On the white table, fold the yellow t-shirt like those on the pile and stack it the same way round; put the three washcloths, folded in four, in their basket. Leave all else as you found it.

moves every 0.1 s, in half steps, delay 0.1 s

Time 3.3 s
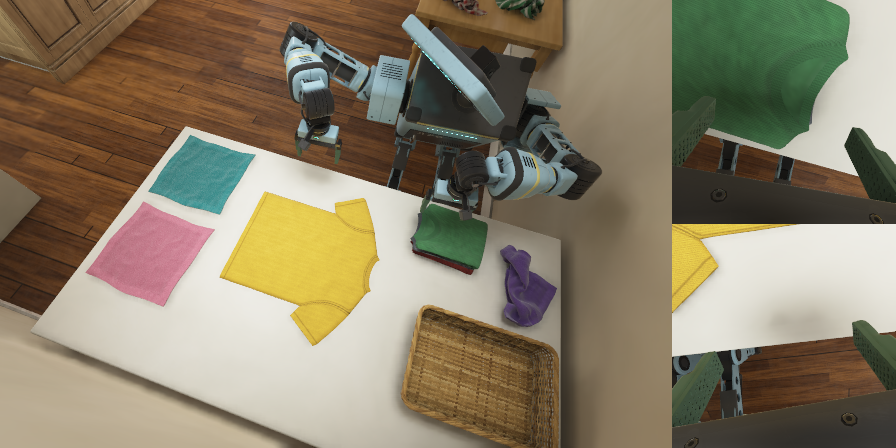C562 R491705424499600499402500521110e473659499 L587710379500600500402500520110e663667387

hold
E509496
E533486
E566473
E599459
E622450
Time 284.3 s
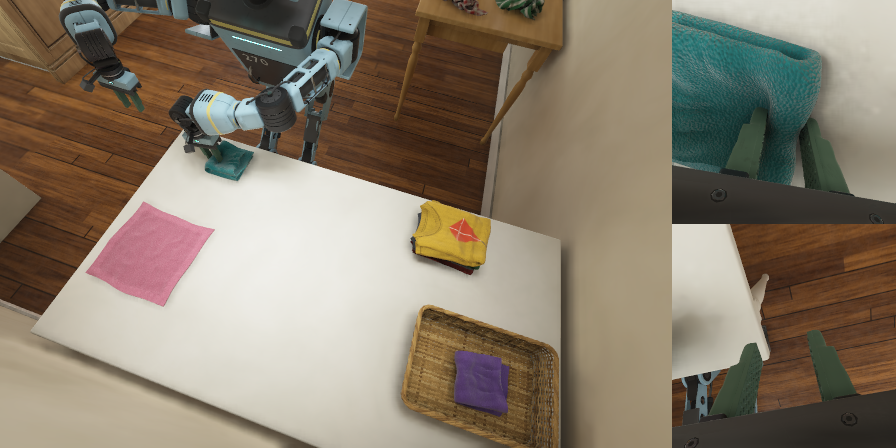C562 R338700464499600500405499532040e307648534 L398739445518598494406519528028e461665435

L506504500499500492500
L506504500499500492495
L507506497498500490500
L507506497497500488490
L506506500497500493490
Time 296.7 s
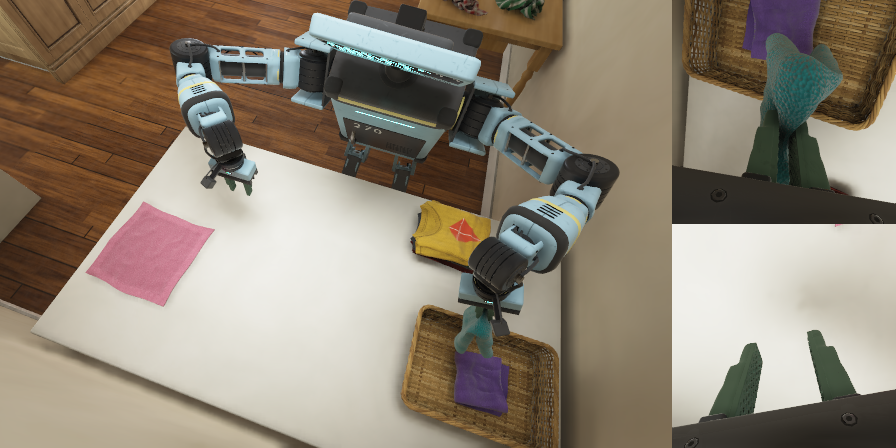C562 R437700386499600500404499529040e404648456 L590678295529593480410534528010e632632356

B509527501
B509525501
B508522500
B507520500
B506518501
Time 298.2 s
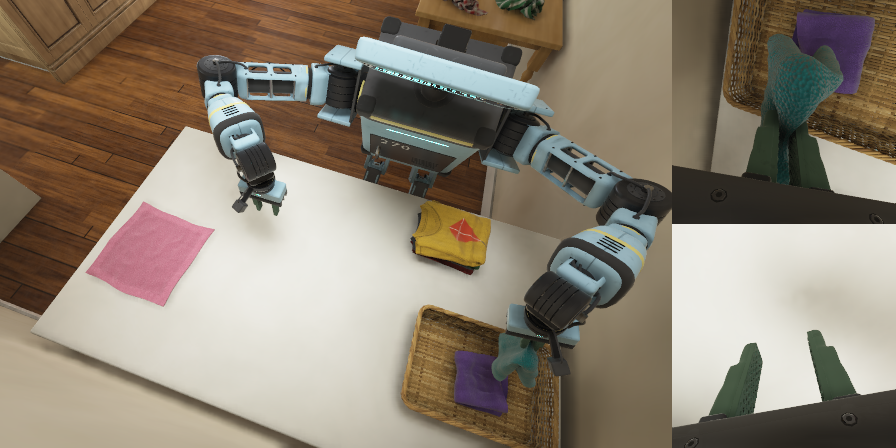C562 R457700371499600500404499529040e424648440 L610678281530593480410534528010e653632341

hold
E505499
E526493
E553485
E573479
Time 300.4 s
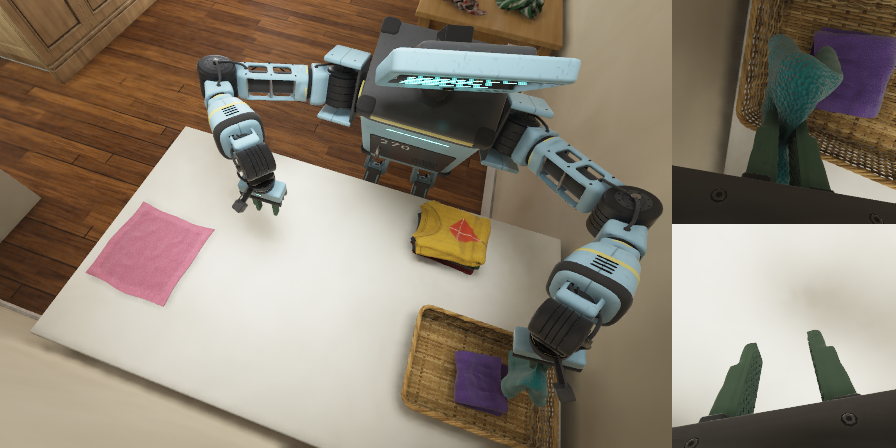C562 R457700371499600500404499529040e424648440 L616684270536591480413541528010e647636338

L512524474498498492500
L508526478500500492500
L506528480500500492500
L502532484498500492500
L500534486498500494500
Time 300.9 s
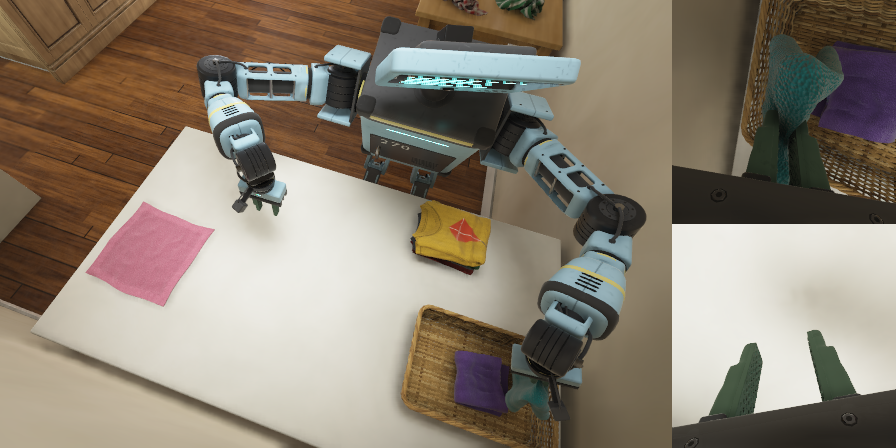C562 R457700371499600500404499529040e424648440 L619690264542589480415546527010e643639336

L498538488498500494500e484516494
L496542490498500494500e482514494
L494544492498500494500
L494542494
L492540498
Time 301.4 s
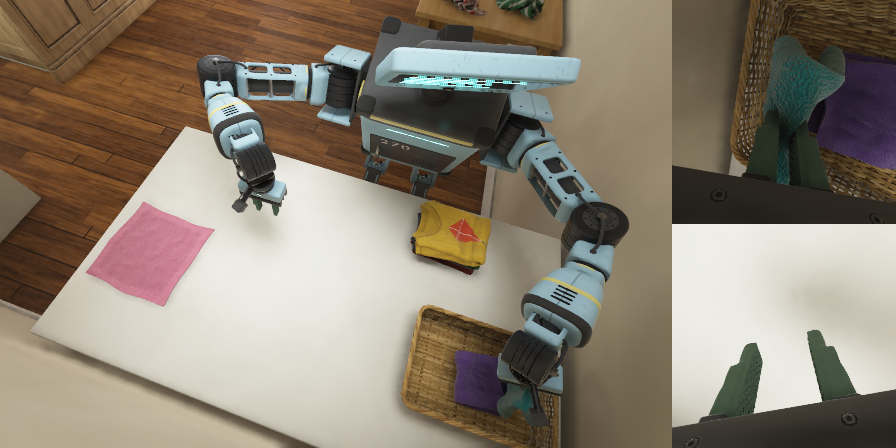C562 R457700371499600500404499529040e425648440 L618701261547586479418551526010e638644334

L488536502500500498500
L480534506
L472532506
L466530508
L466530510
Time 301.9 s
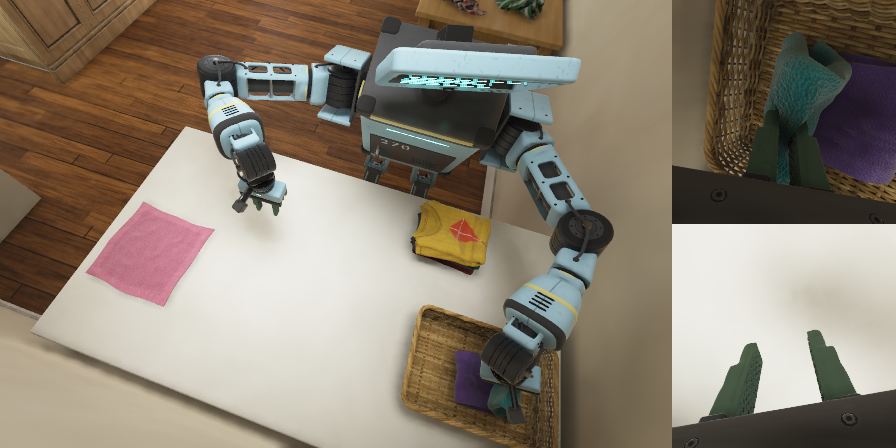C562 R457700371499600500404499529040e424648440 L614711262548585479419552526010e634650333

L466528510
L468528508
L470526506e474510498
L470526508e474510498
L472522508500500502500e480510498
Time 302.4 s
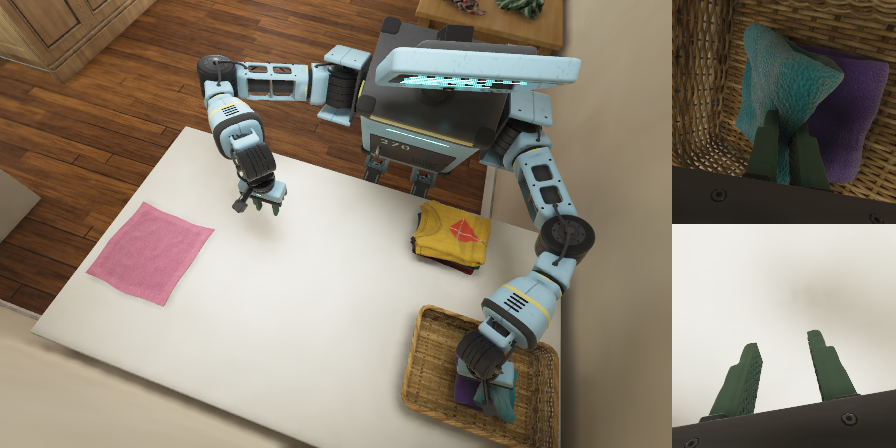C562 R457700371499600500404499529040e424648440 L604720264548585479419552526010e627654332

L472522508
L474520508500500502500
L474520508
L476518506500500502500
L476518506
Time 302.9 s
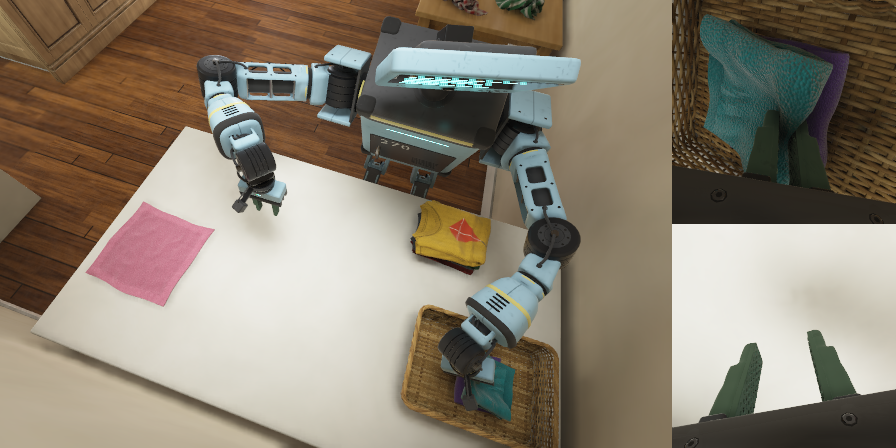C562 R457700371499600500404499529040e424648440 L597725266547586479418551526010e623657332

L476516508
L480514508
L488508504
L496502500502500502500
hold
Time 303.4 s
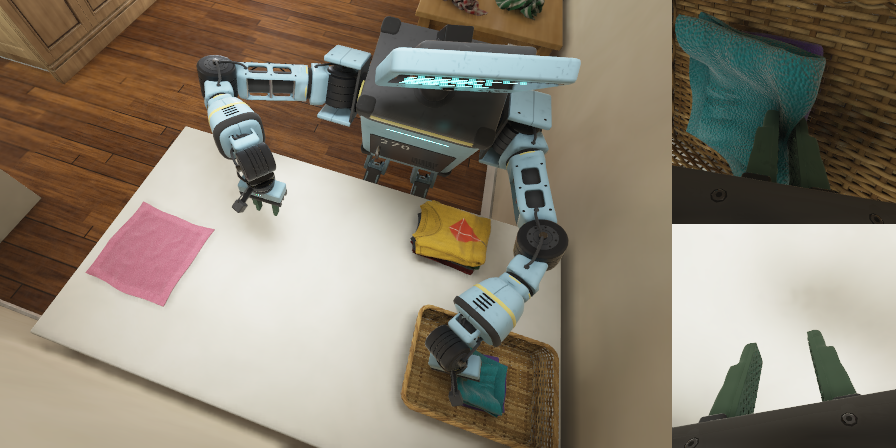C562 R457700371499600500404500529040e424648440 L592729268546586479418550526010e619660332

L502500500500500500500
hold
L500500500
hold
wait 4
L496498500500500500511
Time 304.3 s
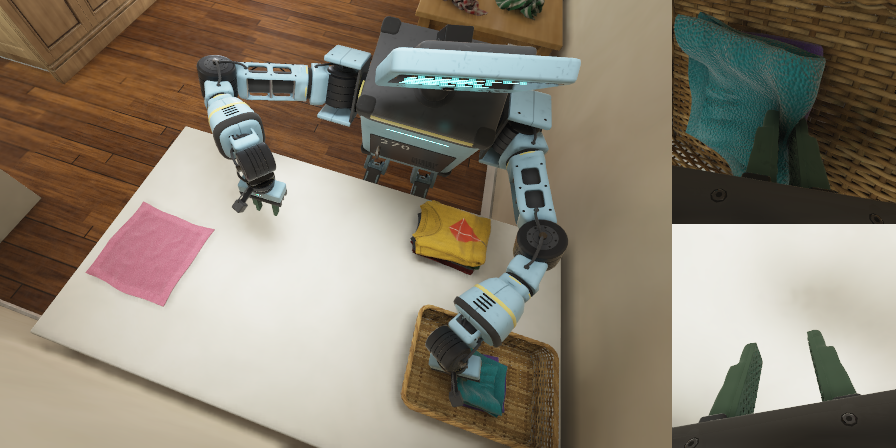C562 R457700371499600500404500529040e424648440 L592729268546587479417550526010e619660332

L492494502500500500521
L490494504
L490494504500500500511
L490494502
L490494502500500502500
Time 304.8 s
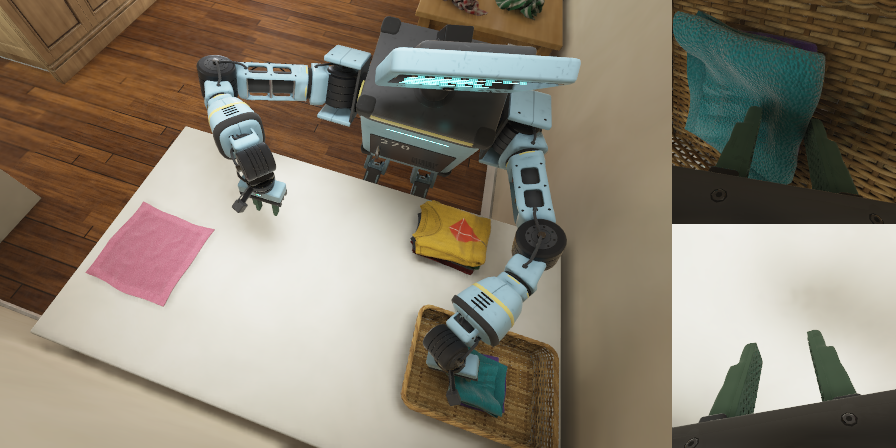C562 R457700371499600500404500529040e424648440 L590728269546587479417550526042e617659332

L486494504502500508500
L484492504504500512500
L484490504506500516500
L486488504506500518500
L488482504506500520500e524484500
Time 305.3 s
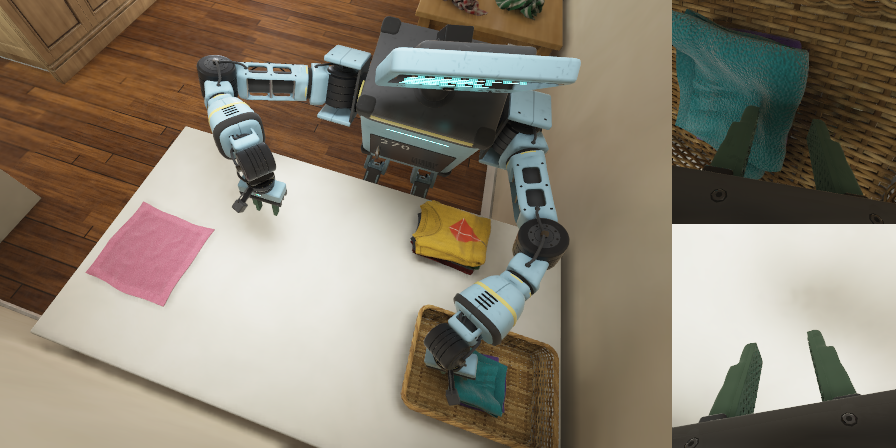C562 R457700371499600500404500529040e424648440 L586726270538591482414542528042e619658332

L488476504506500520500
L492466504506500520500
L496456506506500518500
L500442508504500516500
L498436510504500516500
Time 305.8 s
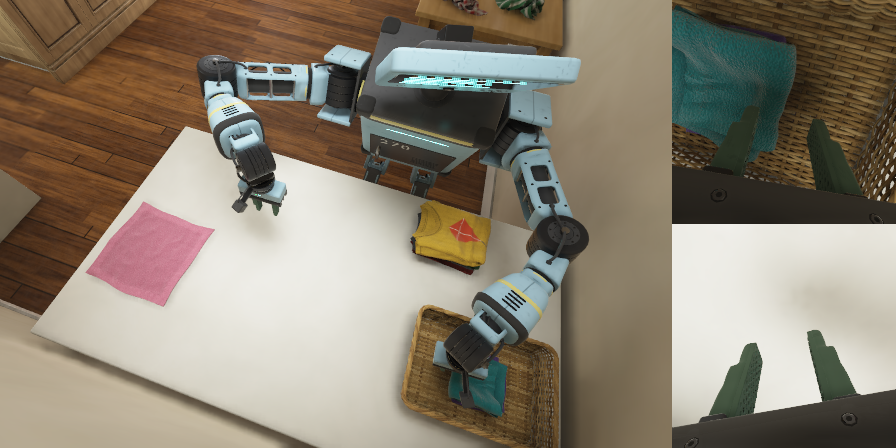C562 R457700371500600500404500529040e424648440 L584716271520597487407523529042e628652332

L498440510506500516500
L500452512506502516500e524476502
L498468514506512510500
L498480520504524504500
L494486526504528502500
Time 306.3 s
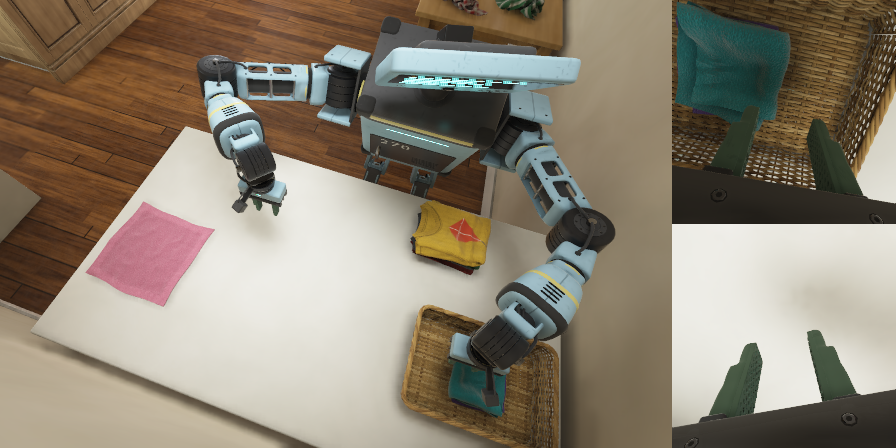C562 R457700371500600500404500529040e424648440 L583704274508599491406510534042e634647333

L494486530504528502500
L488488536504528502500
L486490540504526502500
L483490546506526500500
L481490548506526500500
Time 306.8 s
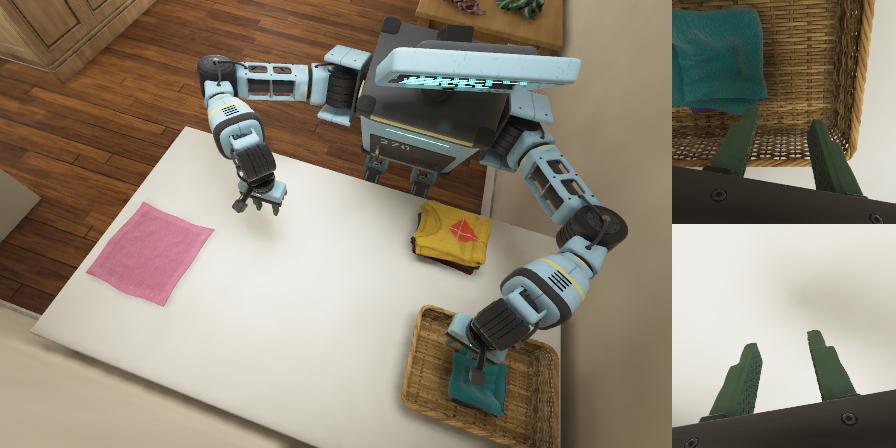C562 R457700371500600500404500529040e424648440 L581700283504600494418507557042e639646334

L479492550504524502500e512492502
L481496552504524502500e512492502
L479496554504524502500e508494504
L479498554504522502497e506498502
L479498554504520500497e502494502
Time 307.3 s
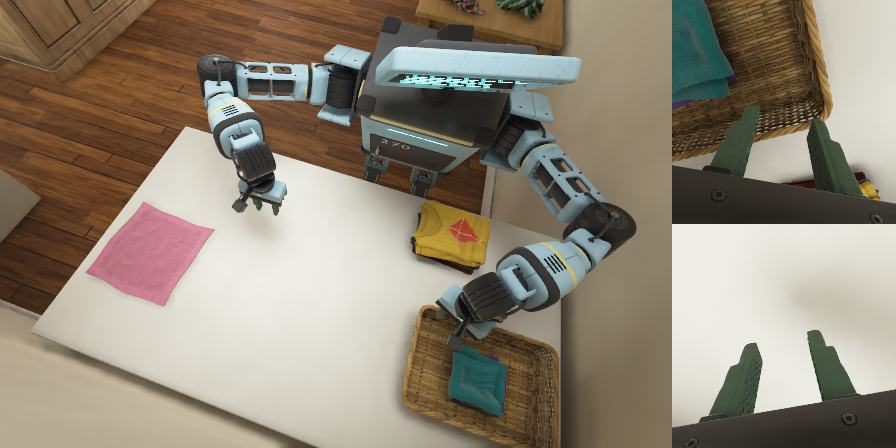C562 R457700371499600500404500529040e424648440 L575698297501600497434503575042e642644335

L479498552504518500500
L479498548502518502500
L482502544502516502500
L490500528502510500500
hold
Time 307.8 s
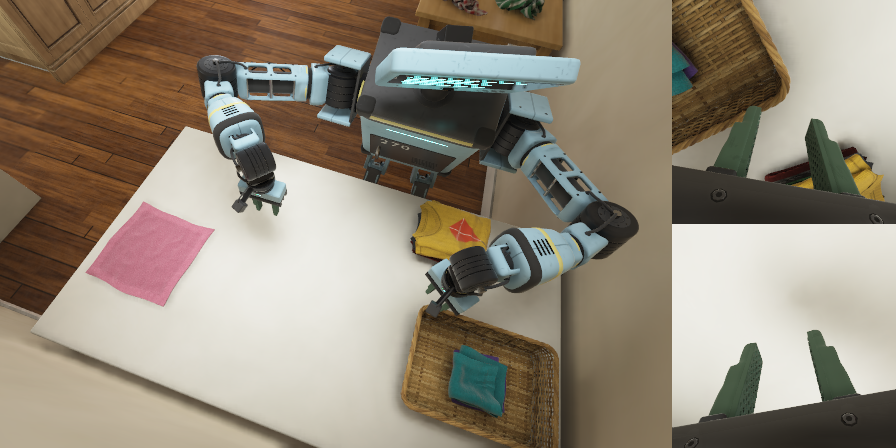C562 R457700371499600500404500529040e424648440 L569698311500600499448501585039e642644335

L498500500
hold
hold
B500499500
B500496499
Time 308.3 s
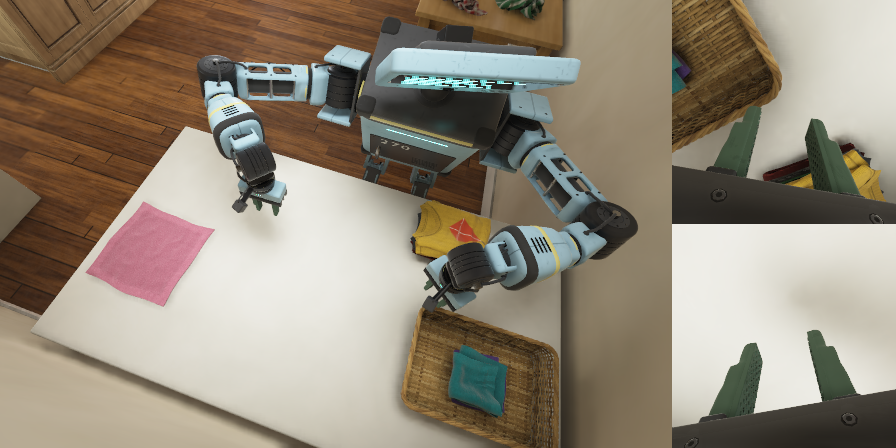C562 R457700371499600500404499529040e424648440 L569698312500600500449500586039e642644335

B500492498
B501489498
B501486498
B500484497
B500481496
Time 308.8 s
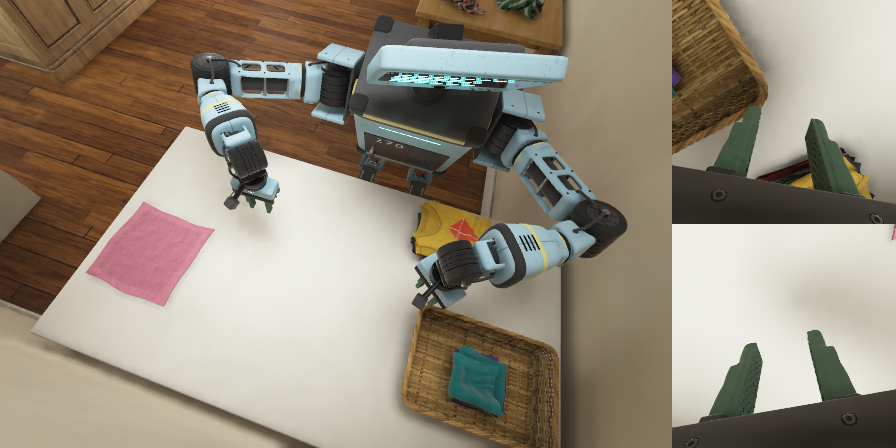C562 R450700374499600500405499530040e418648443 L561698314500600500450500587039e635644336

B501479496
B501476495
B501473495
B501471494
B501469494
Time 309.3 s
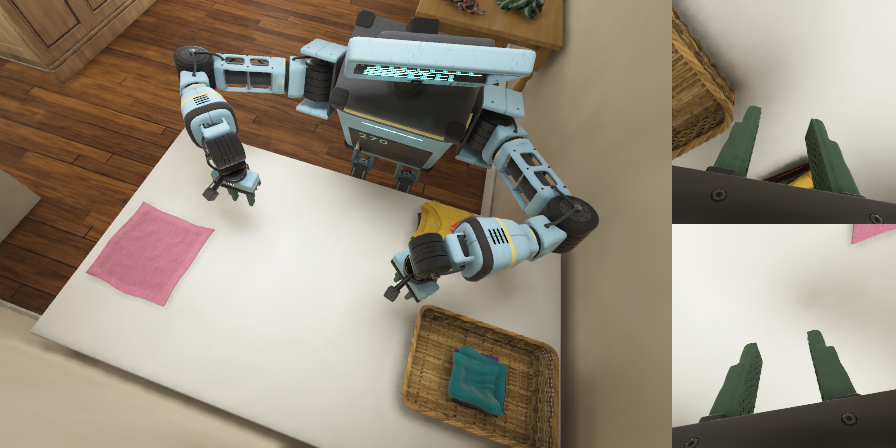C562 R438700379499600500405499531040e408648448 L548698317500600500451500587039e623644338

B501467494
B501466494
B501464493
B501463492
B501462492
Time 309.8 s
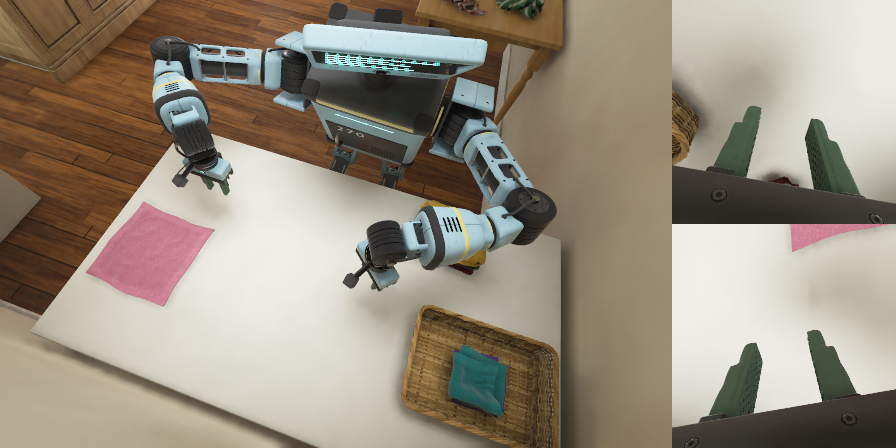C562 R418700388499600500406499534040e391648458 L526698323500600500454500589039e603644342

B501461493
B501461493
B501461492
B501461492
B502461493
